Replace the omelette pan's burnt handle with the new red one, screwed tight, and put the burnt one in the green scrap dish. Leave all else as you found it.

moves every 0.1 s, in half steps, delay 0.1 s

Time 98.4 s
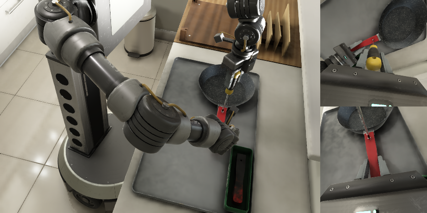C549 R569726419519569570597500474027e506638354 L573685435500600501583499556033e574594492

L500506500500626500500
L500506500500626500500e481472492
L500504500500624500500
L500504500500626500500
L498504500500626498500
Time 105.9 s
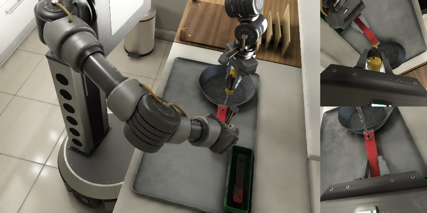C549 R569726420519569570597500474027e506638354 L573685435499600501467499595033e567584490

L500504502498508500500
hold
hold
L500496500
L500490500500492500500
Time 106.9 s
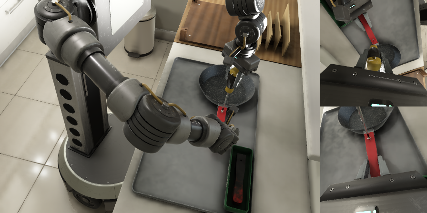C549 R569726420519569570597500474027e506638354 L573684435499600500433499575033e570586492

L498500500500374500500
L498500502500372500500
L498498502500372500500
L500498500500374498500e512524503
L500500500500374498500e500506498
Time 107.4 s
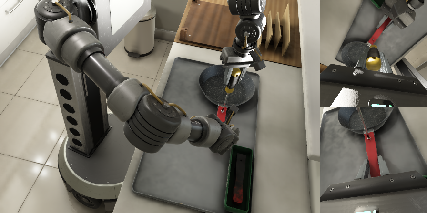C549 R569726420518569570597500474027e506638354 L573684435499600499404498473033e576594495

L498500500500374500500e498500498
L498498500500374500500e496494498
L500498500500372500500e497496496
L500500500500374500500e497498496
L500500500500372500500e498500498
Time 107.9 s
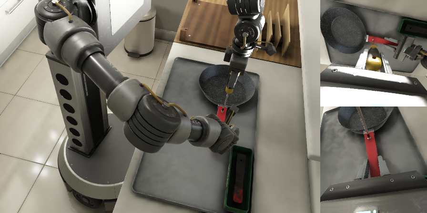C549 R569726420518569570597500474027e506638354 L573684435501600499481499402033e576595494

L500498500500374500500e499502496
L500498500500372500500e497496496
L498500500500374500500e497500496
L498500502500374500500e495496495
L500498502500372500500e498500498
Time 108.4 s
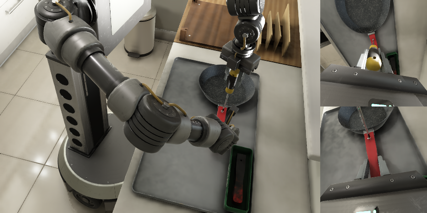C549 R569726420519569570597500474027e506638354 L573684435501600500579499439033e575594493

L502498502500372500500e498498498
L500500502500380500500
L500506500500422500500
L500512500500474500500
L500512500500542500500
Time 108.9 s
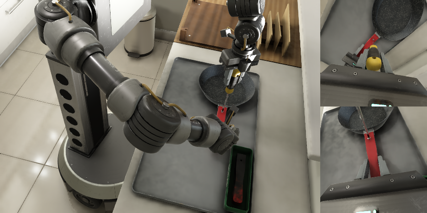C549 R569726420519569570597500474027e506638354 L573684435501600501594499533033e575596493

L498506500500594500500
L498504500500622500500
L500504500498630500500
L500504500498630500500
L500504500498628500500e486472498
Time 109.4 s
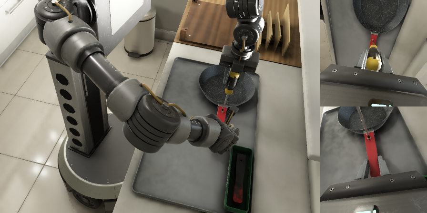C549 R569726420519569570597500474027e506638354 L573685435501600501592499461033e574593492

L500504500500628500500
L498504500498630500500
L498504500498630500500e482472496
L500504500498630500500
L500504500498628500500
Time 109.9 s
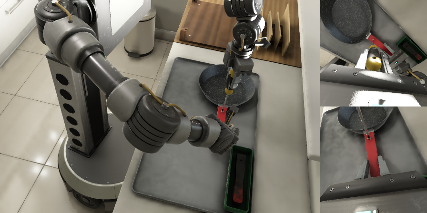C549 R569726420519569570597500474027e506638354 L573685435501600500507500400033e570586492

L498504500498630500500e494492497
L500504500498630500500e502502500
L500504500498630500500e504504501
L500504500498628502500e502502500
L500504500498630502500e504506501
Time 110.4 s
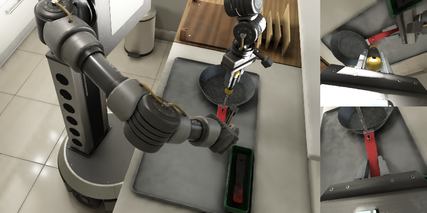C549 R569726420519569570597500474027e506638354 L573685435500600499414499449033e568583491

L500504500498628502500e504506501
L500504500498630502500e502504498
L500504500498630502500e502504498
L498504500500630500500e499504496
L498504500500628500500e502508498
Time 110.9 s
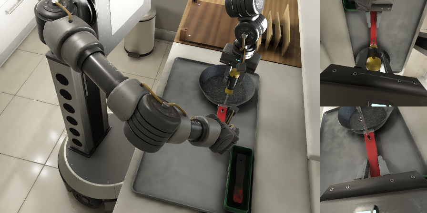C549 R569726420519569570597500474027e506638354 L573685435499600500417499555033e568583491

L500504500500620502500
L500504500500580502500
hold
hold
hold
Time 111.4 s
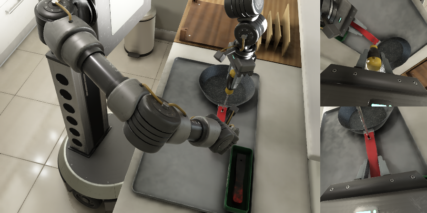C549 R569726420519569570597500474027e506638354 L573685435499600501480499598033e566583490

L500496500
L500490500500494502500
L500490500500452500500
L498494502500406500500
L498498502500380500500
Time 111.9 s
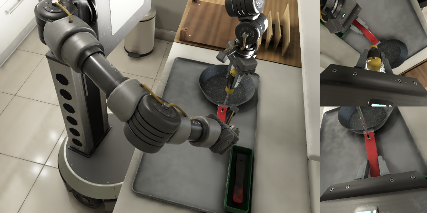C549 R569726420519569570597500474027e506638354 L573684435499600501460498592033e567583490

L500498502500374500500
L500500500500374498500
L498500500500372498500
L498500500500374500500
L500498500500372500500
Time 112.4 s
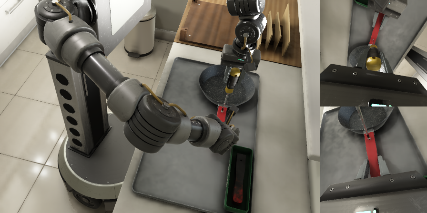C549 R569726420518569570597500474027e506638354 L573684435499600499400499506033e573590493

L500500502500374500500
L498500500500374498500e508516501
L498500500500374498500e500502498
L498498500500372500500e496494498
L500498500500374500500e498498500
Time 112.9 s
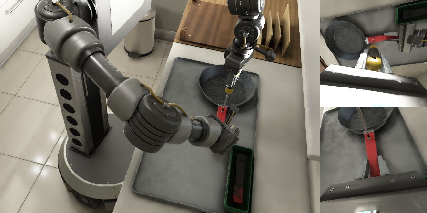C549 R569726420518569570597500474027e506638354 L573684435500600499450499413033e576595494

L500498500500372500500e495496495
L500500500500372500500e499502496
L500500500500372500500e497498496
L500498500500374500500e499502496
L500498500500372500500e495496495
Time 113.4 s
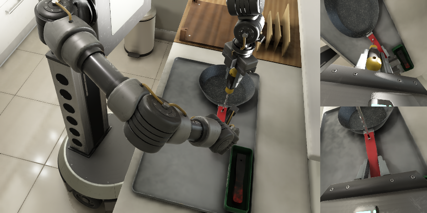C549 R569726420518569570597500474027e506638354 L573684435501600500555499416033e576595494

L500498500500372500500e497498496
L500500502500374500500e497498496
L500500502500374500500e498498498
L500500502500382500500e500502498
L500506502500420500500
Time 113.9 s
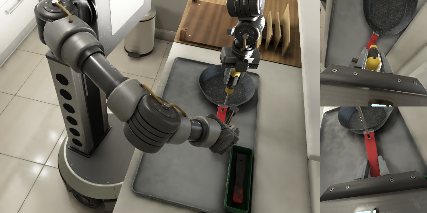C549 R569726420519569570597500474027e506638354 L573684435501600501599499511033e575595493

L500512500500474500500
L500510500500542500500
L500506500500594500500
L498504500498622500500
L498504500498628500500
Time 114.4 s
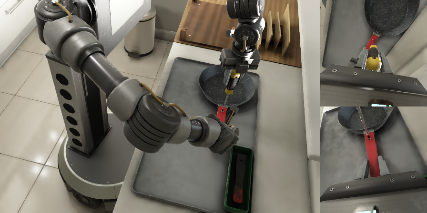C549 R569726420519569570597500474027e506638354 L573685435501600501600500494033e574595492

L500504500500630500500
L500504500500630500500e484472496
L498504500498628500500
L498504500498628500500
L498504500498630500500e480472496
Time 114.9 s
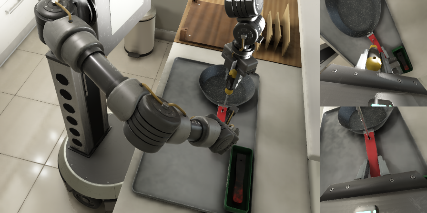C549 R569726420519569570597500474027e506638354 L573685435501600500540500408033e571588492

L500504500498632500500
L500504500498630500500e490486499
L500504500498628500500e500500500
L500504500498628500500e504502502
L500504500498630502500e504504502
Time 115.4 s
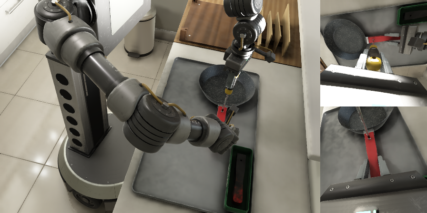C549 R569726420519569570597500474027e506638354 L573685435500600499435499424033e568583491

L500504500498630502500e502504500
L498504500498630500500e500502498
L498504500498630500500e502504498
L500504500498628502500e504506501
L500504500500628502500e502504498
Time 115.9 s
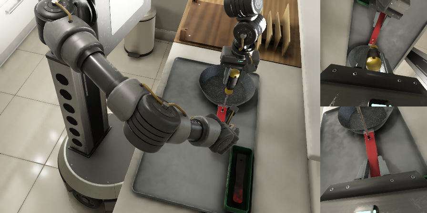C549 R569726420519569570597500474027e506638354 L573685435499600500403499525033e567583491

L500504500500630502500e504506499
L500504500500630502500e502506498
L500504500500622502500e502508498
L500504500500580502500
L498504500500534500500
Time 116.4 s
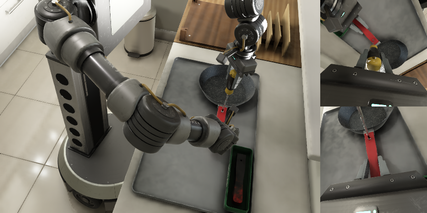C549 R569726420519569570597500474027e506638354 L573685435499600501474499597033e568584490

hold
hold
hold
L500496502
L500490502498494502500
L500490500498452502500
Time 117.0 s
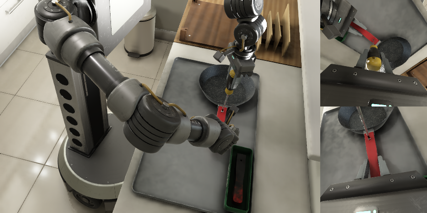C549 R569726420519569570597500474027e506638354 L573685435499600501481499598033e567584490

L500494502500406500500
L498498500500378500500
L498498500500374500500
L498500500500374500500
L500500502502374500500
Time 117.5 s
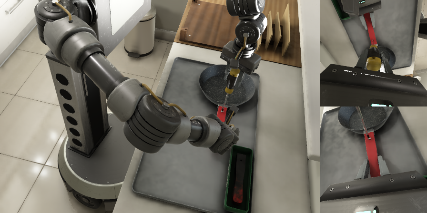C549 R569726420519569570597500474027e506638354 L573684435498600500419499558033e572588493

L500500502502372500500
L498498500500372500500
L498498500500372498500e510520503
L500500500500374498500e502506498
L500500500500374500500e498498498
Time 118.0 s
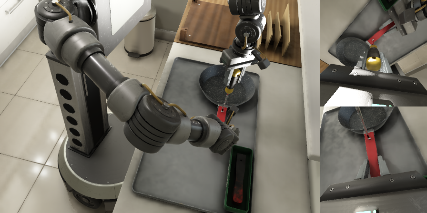C549 R569726420518569570597500474027e506638354 L573684435499600499412499453033e576595495

L498500500500372500500e498498498
L498500500500374500500e498500498
L500498500500372500500e497500494
L500498500500372500500e495494495
L500498500500372500500e497498496
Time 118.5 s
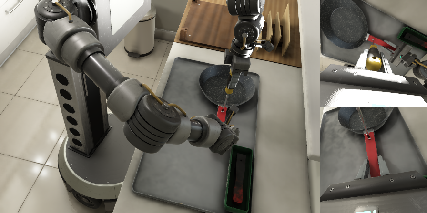C549 R569726420519569570597500474027e506638354 L573684435501600499503499400033e576595494

L500498500500374500500e497498496
L500500502500372500500e497500494
L500500502500372500500e497498496
L500500502500372500500e497498496
L500498500500374500500e499502496
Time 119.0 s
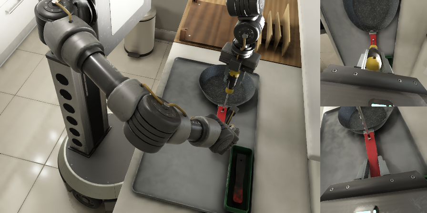C549 R569726420519569570597500474027e506638354 L573684435501600500591499459033e575595493

L500500500500380500500
L500506500500424500500
L500512502500476500500
L500510502500544500500
L498506500500594500500
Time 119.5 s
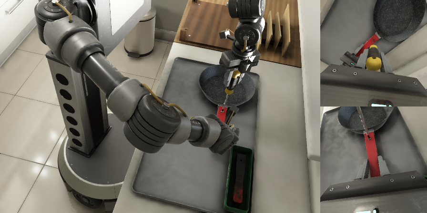C549 R569726420519569570597500474027e506638354 L573685435500600501594499533033e576597493

L500504500500622500500
L500504500500628500500
L500504500498628500500
L500504500498630500500e486470498
L498504500498630500500
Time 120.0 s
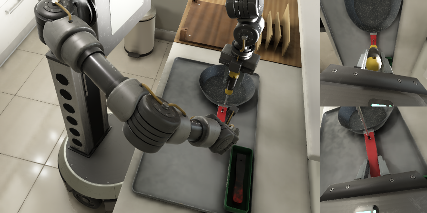C549 R569726420519569570597500474027e506638354 L573685435501600501582500443033e574593493

L498504500498630500500
L498504500498630500500
L500504500498628500500e479472493
L500504500498628500500
L498504500498630500500e488486497
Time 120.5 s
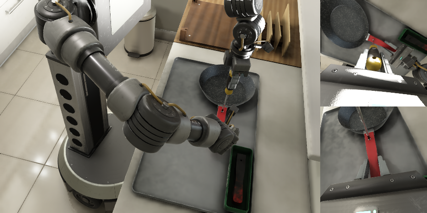C549 R569726420519569570597500474027e506638354 L573685435500600499485499401033e570585492

L498504498498628500500e502502500
L500504498498628500500e506506501
L500504500498628502500e506504503
L500504500498630502500e504504502
L500504500498630502500e500502500
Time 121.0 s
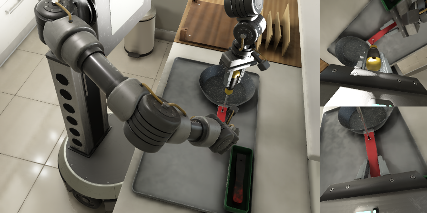C549 R569726420519569570597500474027e506638354 L573685435499600500405499470033e568584491

L500504500498630502500e500502498
L500504500498628502500e502506498
L498504500500630502500e502506498
L498504500500628500500e502506498
L498504500500622502500
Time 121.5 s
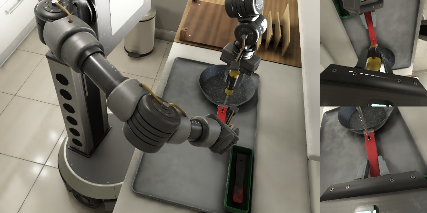C549 R569726420519569570597500474027e506638354 L573685435499600501431499572033e568584491

R500498500 L500504500500578502500
L500504500500534502500
hold
hold
L498496500
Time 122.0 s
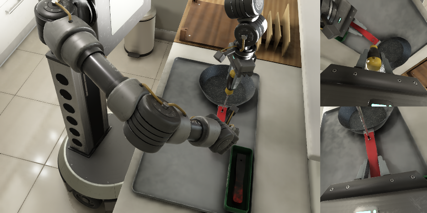C549 R569726420519569570597500474027e506638354 L573685435499600501481499598033e566583490

L498490500500492500500
L498488500500452500500
L500494502500406500500
L500498502500380500500
L500500502500374500500
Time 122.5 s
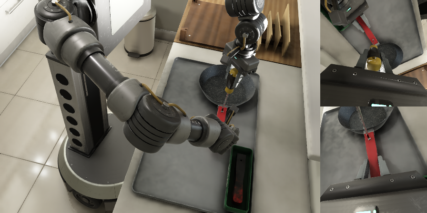C549 R569726420519569570597500474027e506638354 L573684435498600501442498582033e568584491

L498500500500372498500
L498500500500372498500
L498498500500374498500
L500498500500374500500
L500500500500374500500
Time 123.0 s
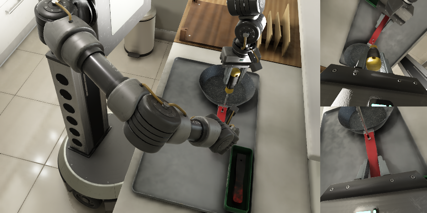C549 R569726420519569570597500474027e506638354 L573684435499600499401499484033e574592494

L498500500500374500500e508516503
L498500500500372498500e502506500
L498500500500374498500e498498498
L498500500500374500500e500502498
L500500500500374500500e496496498
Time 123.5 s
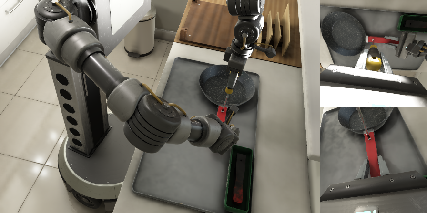C549 R569725420519569570597500474027e506638354 L573684435501600499470499405033e576595494

L500500500500374500500e496498498
L500498500500374500500e495494495
L500498500500372500500e497496496
L500498500500370500500e497498496
L500498502500372500500e497498496
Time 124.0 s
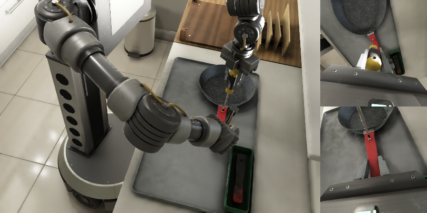C549 R569725420519569570597500474027e506638354 L573684435501600500572499431033e575595493

L500498502500374500500e499502496
L500498502500374500500e498498498
L498502502500380500500
L500506500500420500500e502510498
L500512500500476500500
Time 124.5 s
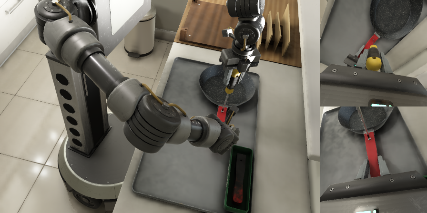C549 R569726420519569570597500474027e506638354 L573684435500600501596499529033e575595493

L500510500500544500500
L498504500500594500500
L498504500500622500500
L500504500500628500500
L500504500500628500500
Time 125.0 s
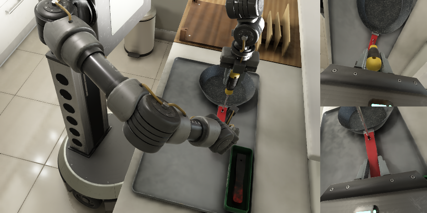C549 R569726420519569570597500474027e506638354 L573685435501600501596499472033e574594492

L498504500498628500500
L498504500498628500500e486472498
L498504500498628500500
L500504500498630500500
L500504500498630500500
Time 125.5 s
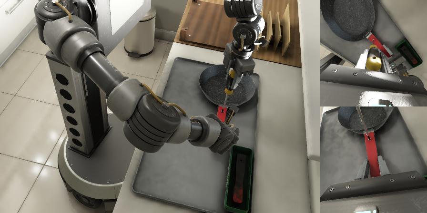C549 R569726420519569570597500474027e506638354 L573685435501600500518499402033e571587492

L500504500498630500500
L498504500498630500500e492490497
L498504498498628500500e500500500
L498504498500628500500e506508501
L500504500498628502500e506506503
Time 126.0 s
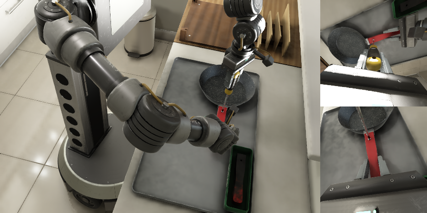C549 R569726420519569570597500474027e506638354 L573685435500600500420500440033e568583491

L500504500498630502500e504504502
L500504500498630502500e504506502
L498504500498630502500e504508499
L500504500500630502500e502504498
L500504500500630502500e500502498
